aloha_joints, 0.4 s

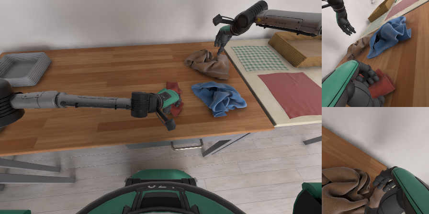R joints 107 39 -114 61 -99 40 -143, 729 -299 919, 8 -1 -100, 99 -8 9, 50, tips 15 15 125, 21 79 125, 4 79 125, -13 80 122, -28 82 110. L joints 79 38 -100 121 21 -48 63, 422 -52 820, 17 -15 -97, -69 69 -23, 34, tips 15 -22 124, 21 -71 125, 4 -72 125, -12 -70 122, -27 -71 109. Torso joints 228. Base. Head 0 49. Camera 137 0 1265, 55 0 -84, 0 -100 0
[1.376, 0.666, -1.747, 2.116, 0.364, -0.834, 1.091, 0.36, 0.015, -0.022, 0.124, 0.021, -0.071, 0.125, 0.004, -0.072, 0.125, -0.012, -0.070, 0.122, -0.027, -0.071, 0.109, 1.869, 0.674, -1.998, 1.065, -1.730, 0.705, -2.495, 0.52, 0.015, 0.015, 0.125, 0.021, 0.079, 0.125, 0.004, 0.079, 0.125, -0.013, 0.080, 0.122, -0.028, 0.082, 0.110, 0.228, 0.000, 0.000, 0.000, -0.001, 0.850]

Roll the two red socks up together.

[1.322, 0.687, -1.733, 2.122, 0.241, -0.803, 1.132, 0.10, 0.016, -0.040, 0.120, 0.021, -0.060, 0.124, 0.004, -0.066, 0.124, -0.012, -0.064, 0.122, -0.027, -0.067, 0.109, 1.869, 0.674, -1.997, 1.064, -1.729, 0.705, -2.496, 0.52, 0.015, 0.014, 0.125, 0.021, 0.080, 0.125, 0.004, 0.079, 0.125, -0.013, 0.080, 0.122, -0.028, 0.081, 0.110, 0.228, 0.000, 0.000, 0.000, -0.003, 0.848]
